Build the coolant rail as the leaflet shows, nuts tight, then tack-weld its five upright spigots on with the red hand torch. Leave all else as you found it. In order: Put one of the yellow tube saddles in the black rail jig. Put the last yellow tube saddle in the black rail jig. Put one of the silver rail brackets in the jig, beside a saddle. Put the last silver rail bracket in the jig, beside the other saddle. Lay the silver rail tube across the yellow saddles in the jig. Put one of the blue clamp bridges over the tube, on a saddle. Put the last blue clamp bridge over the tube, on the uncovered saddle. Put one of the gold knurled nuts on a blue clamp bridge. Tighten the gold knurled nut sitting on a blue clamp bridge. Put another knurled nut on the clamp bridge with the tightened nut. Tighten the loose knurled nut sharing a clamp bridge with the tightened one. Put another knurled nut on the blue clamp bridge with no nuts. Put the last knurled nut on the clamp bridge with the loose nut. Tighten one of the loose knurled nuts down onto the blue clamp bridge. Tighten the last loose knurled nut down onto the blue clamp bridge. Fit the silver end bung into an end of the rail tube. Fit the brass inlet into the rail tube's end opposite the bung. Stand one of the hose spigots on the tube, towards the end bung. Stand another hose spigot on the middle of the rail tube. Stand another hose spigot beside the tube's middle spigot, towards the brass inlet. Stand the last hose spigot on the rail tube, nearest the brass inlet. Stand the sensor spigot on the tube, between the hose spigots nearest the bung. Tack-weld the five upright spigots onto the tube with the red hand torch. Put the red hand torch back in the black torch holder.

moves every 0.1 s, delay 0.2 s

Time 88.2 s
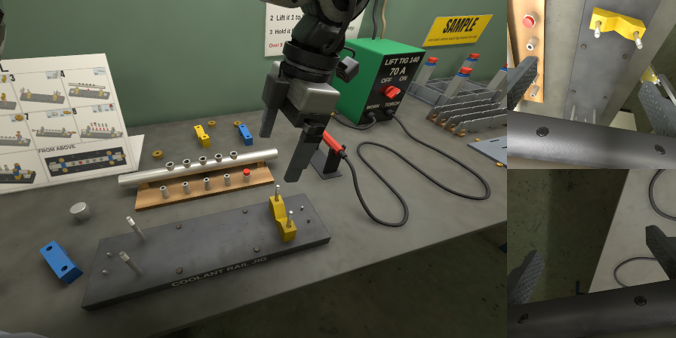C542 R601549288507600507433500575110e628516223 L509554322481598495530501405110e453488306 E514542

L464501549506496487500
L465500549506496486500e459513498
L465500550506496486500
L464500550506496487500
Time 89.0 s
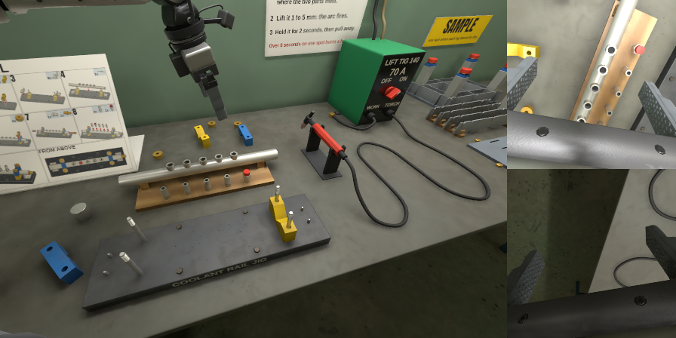C542 R601550288507600507433500575110e629516223 L479554363520597511541502409110e416501306 E514542

L465504548506497487500
L471517541505497489500
L478531531504497492500
L488539518503498495500
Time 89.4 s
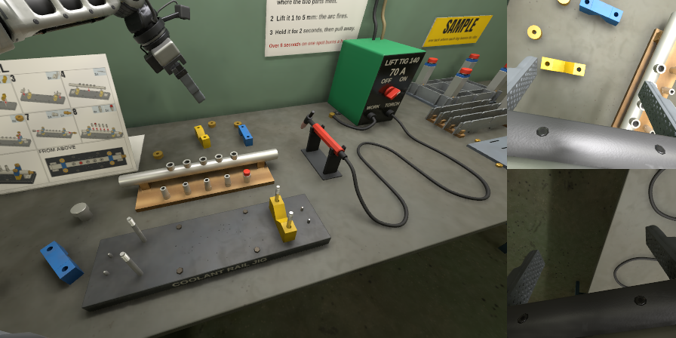C542 R601549288507600507433500575110e629516223 L461555387541589522547500412110e412511308 E514542

L496542507e499516503
L500543501
L501541500
L500533500
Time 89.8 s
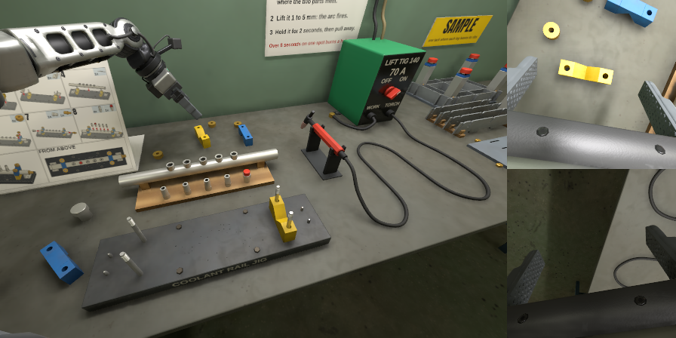C542 R601549288507600507433500575110e629516223 L456571394546585525549500413110e412521310 E514542

L501522500
L501511499
hold
hold
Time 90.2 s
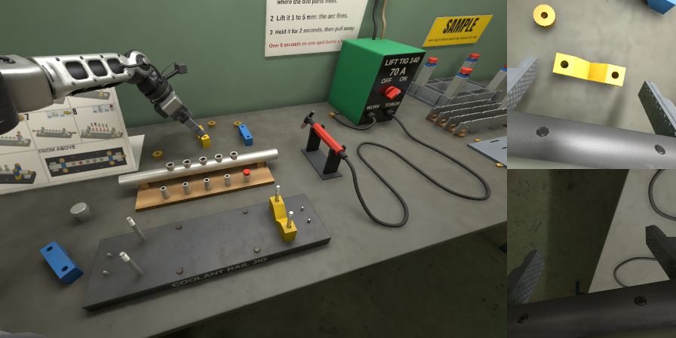C542 R601549288507600507433500575110e629516223 L456586394546585526549500413110e412527311 E514542

hold
L502506502
L504514503
L506521504
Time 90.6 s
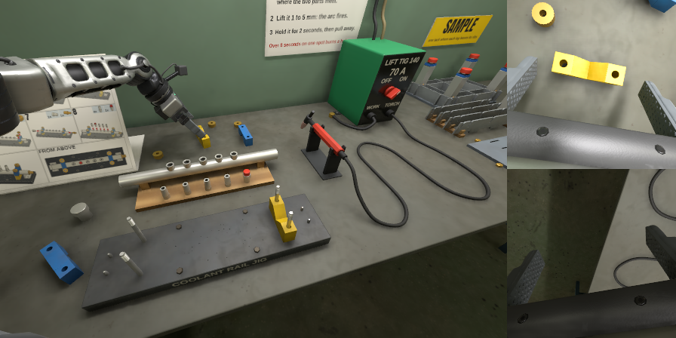C542 R601549288507600507433500575110e629516223 L456586394546585526549500413110e412527311 E514543

L506523504
L505520503
L503515502
L502508501
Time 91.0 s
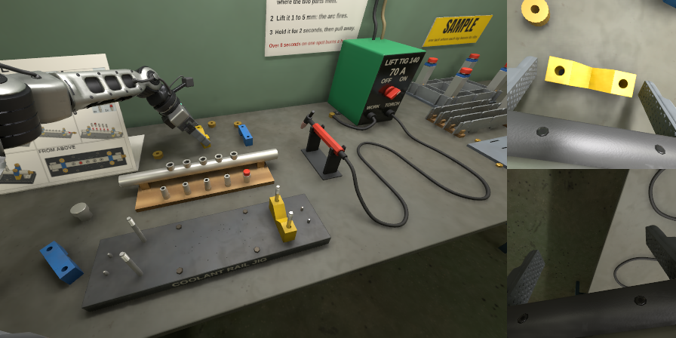C542 R601549288507600507433500575110e629516223 L458594395546585525549500413110e415532313 E514542

hold
hold
L500499500500500500460
L500500500500500500460
L500500500500500500460
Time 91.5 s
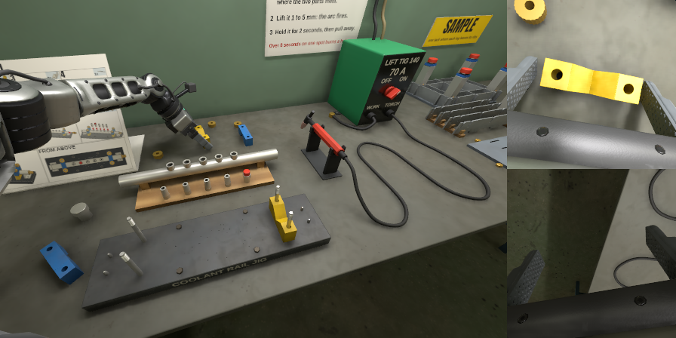C542 R601549288507600507433500575110e629516223 L459598396546585526549500413110e417534314 E514542

L500500500500500500490
L500500500500500500490
L500500500500500500490
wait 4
L500490500
L500479500
L500463498500502500500
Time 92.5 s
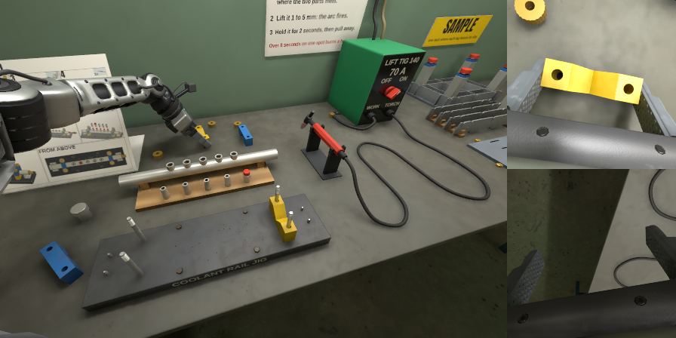C542 R601549288507600507433500575110e629516223 L459598396546585526549500413088e417534314 E514542

L500452495500505500500
L501447485500513500500
L502451474500523500500
L502463466500529500500e492485494
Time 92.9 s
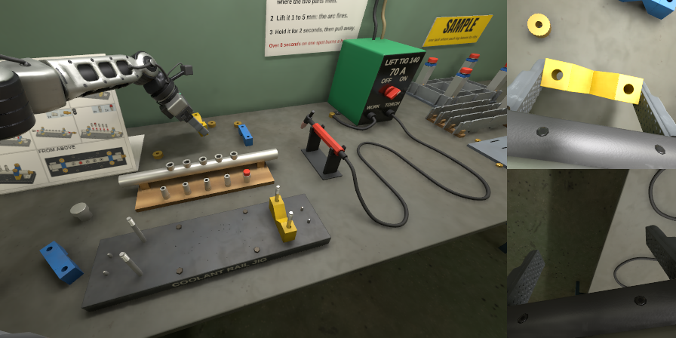C542 R601549288507600506433500575110e629516223 L459584395546585524546500411088e415527312 E514543

L501476462499533500500e495490495
L501487461499534500500e497496498
L501493462500534499500e497499499
L500496461500534499500e496500498
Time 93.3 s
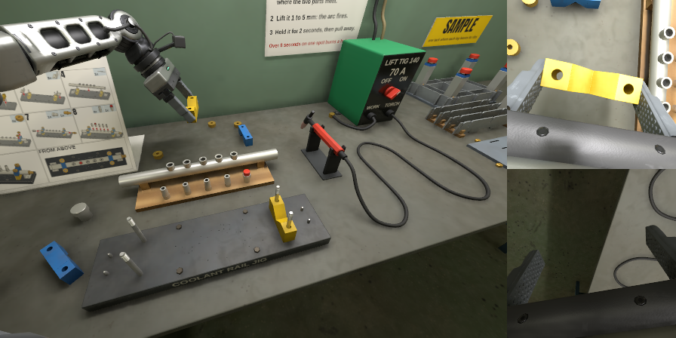C542 R601549288507600507433500575110e629516223 L460567381552586504506500400088e411520310 E514542

L499498461499534500500e498500499
L499500461499535500500e499499499
L498501462499535500500
L497501462499534500500
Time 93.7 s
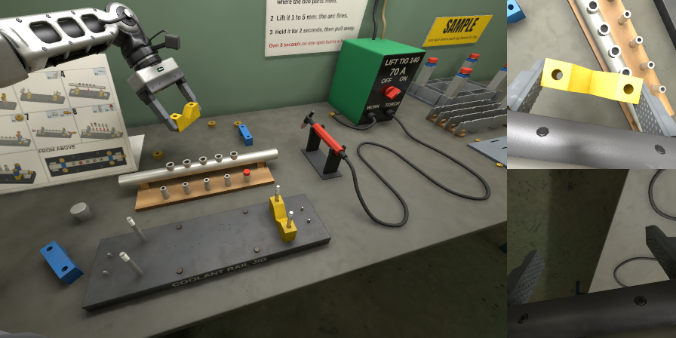C542 R601549288507600507433500575110e629516223 L460565364547586478456500410088e409520308 E514543

L497500463500534500500
L497500464500534500500
L497500464499534500500
L496500464499534500500e498497498
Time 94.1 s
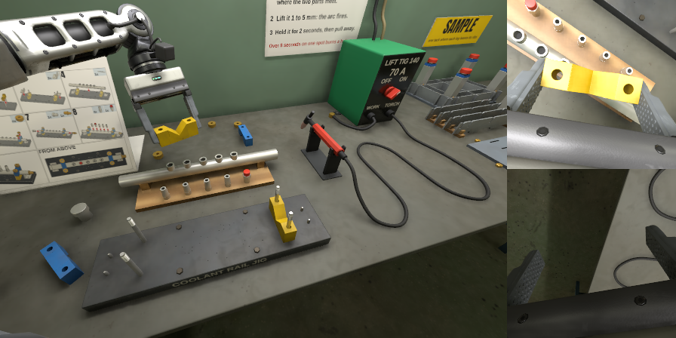C542 R601550288507600506433500575110e629516223 L459565347529586457417500444088e408520307 E514542

L496500465499533500500e498494497
L496499466499533500500e499491497
L496500467500533500500e499490497
L496500467500533500500e500485496
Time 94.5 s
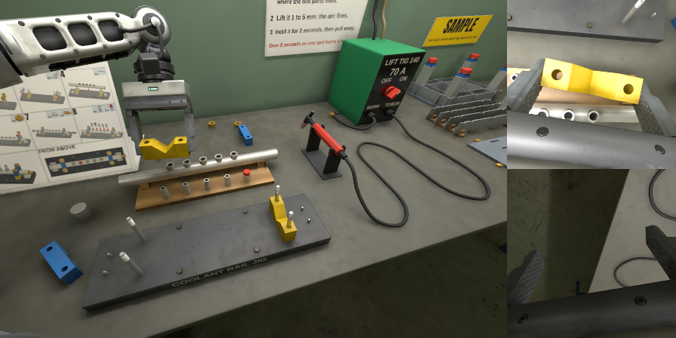C542 R601549288507600506433500575110e629516223 L457565331503585448400500493088e406518306 E514542

L497499468499533500500e501486497
L497499469499534500500e502492499
L497500469500534500500e502496500
L498500469500533500500e504490499
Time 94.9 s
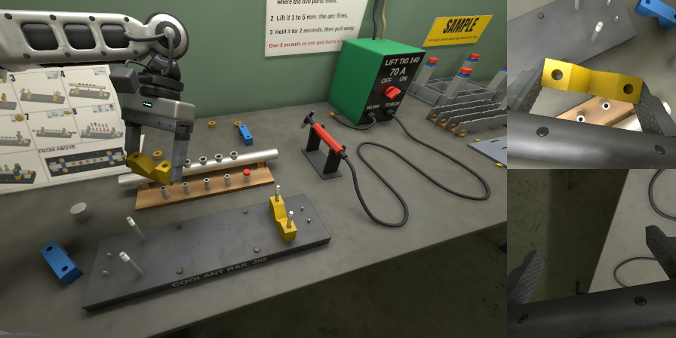C542 R601549288507600507433500575110e629516223 L455565316477585453410500544088e406513305 E514543

L498499470499532500500e506484498
L498500472499531500500e507488500
L499502475500527500500e507494502
L500507483500519500500e507499504
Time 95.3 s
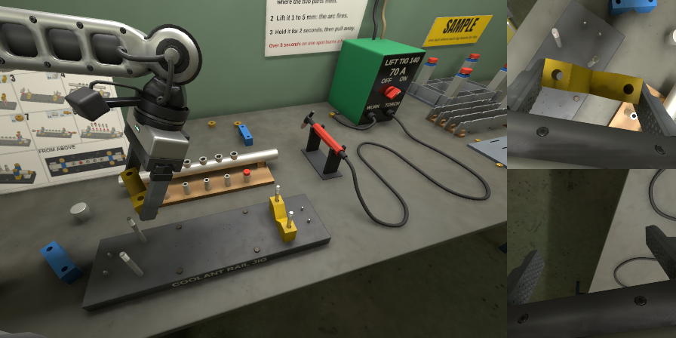C542 R601549288507600506433500575110e628516223 L454565303457585471444500583088e408508304 E514542

L500511491499510500500e505503504
L500508496499504500500
hold
hold
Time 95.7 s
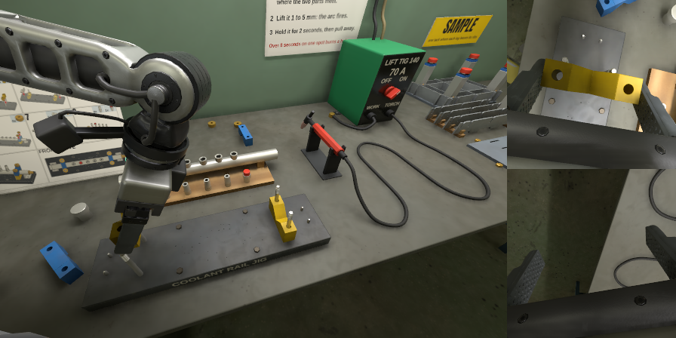C542 R601549288507600506433500575110e628516223 L454568295450585485472500596088e410507306 E514542

hold
L499500500
L497502500
L496503499
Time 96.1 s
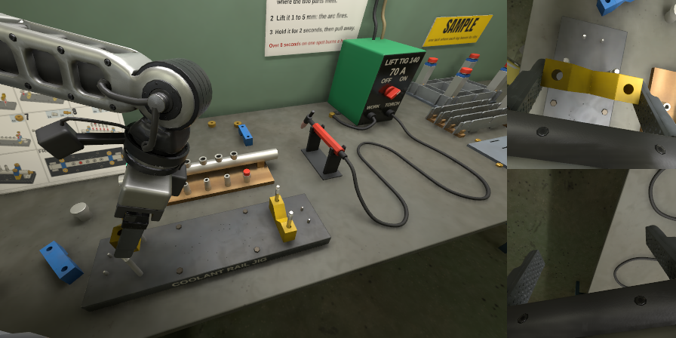C542 R601549288507600507433500575110e629516223 L454569294450585486473500596088e411508306 E514542

L496502499
L495502499
L495503498
L496503498
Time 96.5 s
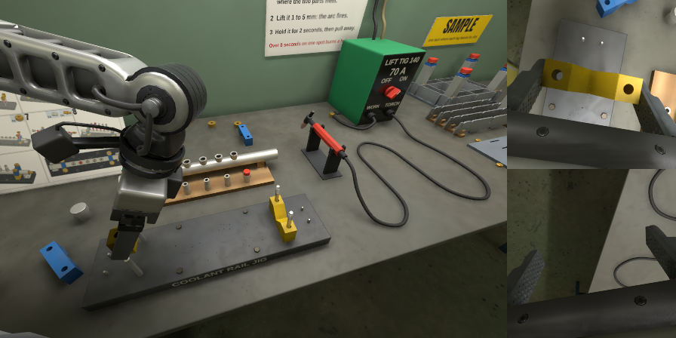C542 R601549288507600507433500575110e628516223 L452570294450585486473500596088e409509305 E514542

L496502499
L496503499
L497504499
L498504500
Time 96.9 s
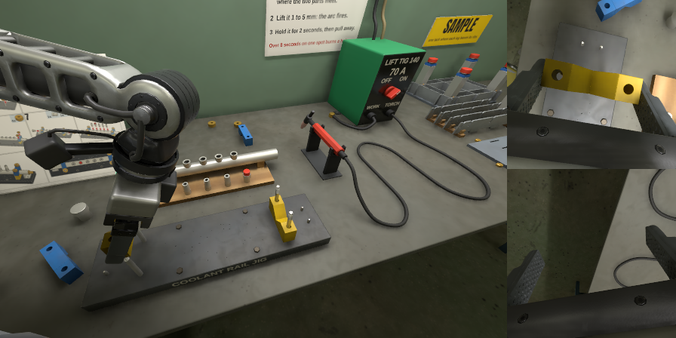C542 R601549288507600507433500575110e628516223 L450571293450585486473500596088e407510304 E514542

L499505500
L500505500
L501505500
L500503500
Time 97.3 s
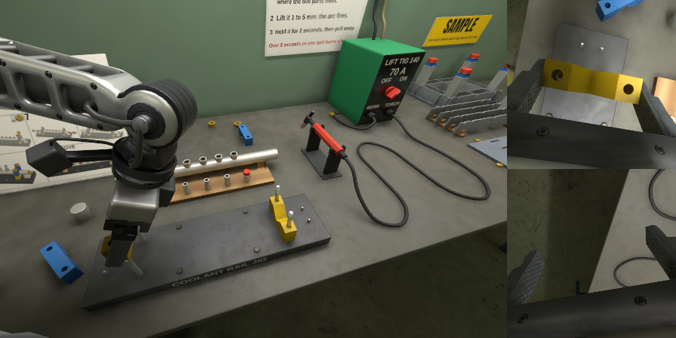C542 R601549288507600507433500575110e629516223 L449573293450585486472500596088e406511304 E514542

L500501500
hold
hold
L500506500
L500512500
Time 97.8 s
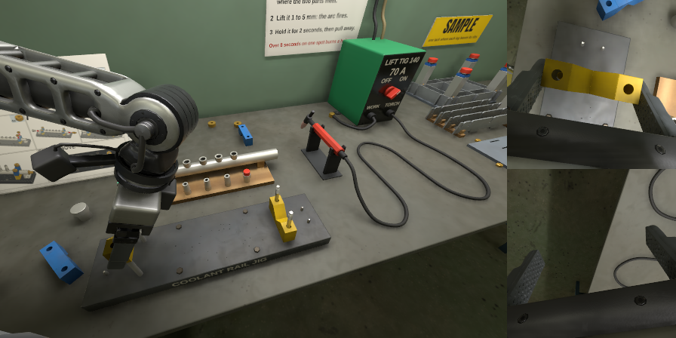C542 R601549288507600507433500575110e629516223 L449575293450585486472500596088e406512305 E514542

L501516500
L501518500e506506505
L500518501e505506504
L500518501e502507503
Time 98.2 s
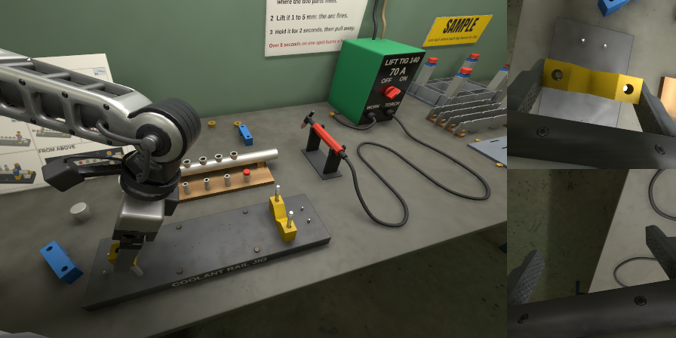C542 R601549288507600507433500575110e629516223 L449579293450585485472500596088e407515306 E514542

L501517500
L501514500
L501510500
L501507500
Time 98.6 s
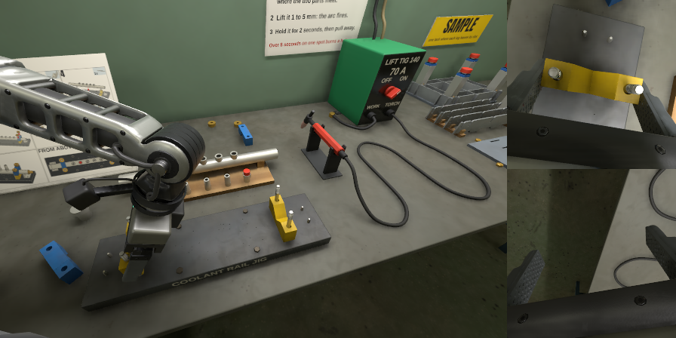C542 R601549288507600506433500575110e629516223 L449587293450585485472500596088e409517308 E514543

L501505500
L501504501
L500502501
hold
